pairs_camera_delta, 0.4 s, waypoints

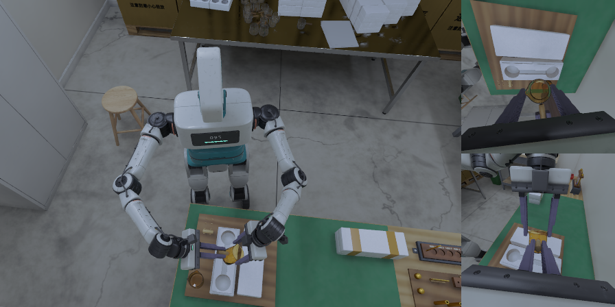R -35 374 1054, 73 30 61, 5 87 -49, 16. L 28 383 1085, -41 55 73, 11 82 -55, 67. Base. Camera 1359, 0 -51 -86

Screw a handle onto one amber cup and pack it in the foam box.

R: position x=+0 y=+0 z=+0 rotation rx=+38.1 ry=+15.8 rz=+31.4 grip=-6 | L: position x=+0 y=+0 z=+0 rotation rx=-0.2 ry=+0.1 rz=+0.1 grip=-19 | base forward=+0 left=+0 turn_left=+0.0
